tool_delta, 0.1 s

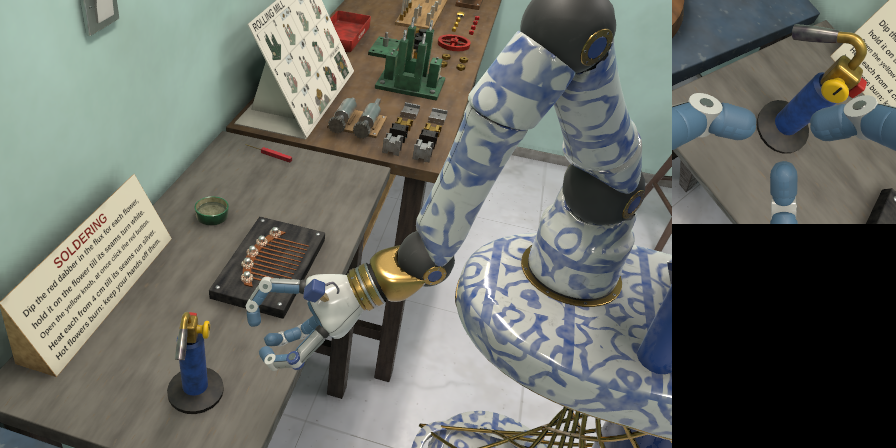R -62 671 604, -86 48 -18, -20 2 98, 37, tips 0 -27 133, 23 13 132, -23 13 132. Base. Camera 821, 4 61 79, 100 -6 0

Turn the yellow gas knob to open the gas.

R498523515482527493501t500500500i501500500m499500500 B500500500
